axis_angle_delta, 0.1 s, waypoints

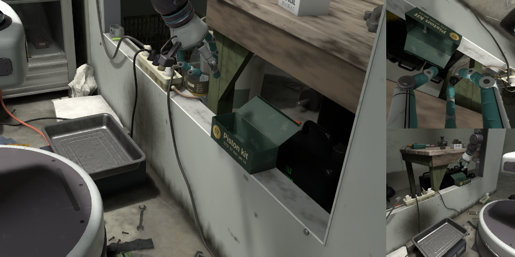R 502 -12 470, 52 -2 -85, 2 100 -1, 38, tips 0 -31 123, 20 12 123, -20 12 123. Camera 32 -799 840, 43 76 -49, 88 -46 5

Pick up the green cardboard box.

position: 1.4 -0.3 -0.3; rotation: 0.07 -1.00 -0.06 1.9; gripper: 1.9; thumb: 0.0 1.0 -0.2; index: -1.2 -0.6 -0.4; middle: 1.2 -0.6 -0.4
